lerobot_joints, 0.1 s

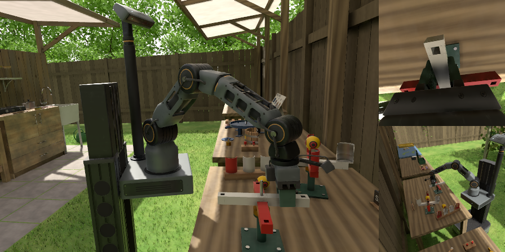R joints 52 42 78 2 58 -40, 405 -433 134, 5 -1 -100, -23 -97 0, 26. Torso joints 487. Base. Camera 124 -1038 468, 6 98 -19, 100 -7 -5
{"j1.pos": 52.1, "j2.pos": 42.2, "j3.pos": 77.9, "j4.pos": 2.4, "j5.pos": 57.7, "j6.pos": -39.8, "grip.pos": 27, "t1.pos": 487.2, "forward.pos": 0.0, "left.pos": 0.0, "turn_left.pos": 0.0}

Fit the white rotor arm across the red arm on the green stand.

{"j1.pos": 52.1, "j2.pos": 42.6, "j3.pos": 78.4, "j4.pos": 2.5, "j5.pos": 56.7, "j6.pos": -39.9, "grip.pos": 0, "t1.pos": 487.1, "forward.pos": 0.0, "left.pos": 0.0, "turn_left.pos": 0.0}
